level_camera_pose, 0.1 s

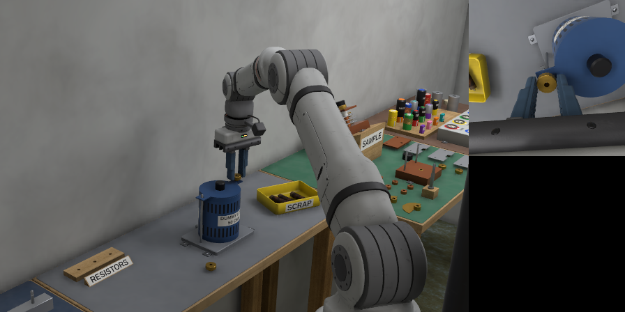R 30 650 1521, 0 100 0, -79 0 -61, 24. Camera 1603, 1 37 93, 100 -4 0
R507663630500600500421500439024

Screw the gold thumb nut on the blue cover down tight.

R507663630500600500460500408039
